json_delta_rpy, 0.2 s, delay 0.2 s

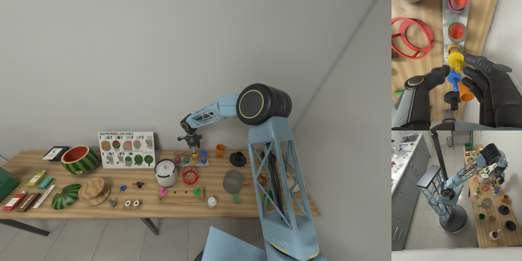R 621 485 175, 14 -6 -99, 91 40 10, 27, tips 0 -26 176, 30 24 178, 0 25 178, -30 24 178. Base. Head 22 41. Camera 18 235 933, 70 28 -66, 37 -93 0

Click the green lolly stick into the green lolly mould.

{"arm": {"position": {"x": -36.2, "y": -17.2, "z": 11.5}, "rotation": {"roll": 0.5, "pitch": 0.1, "yaw": 0.0}}}
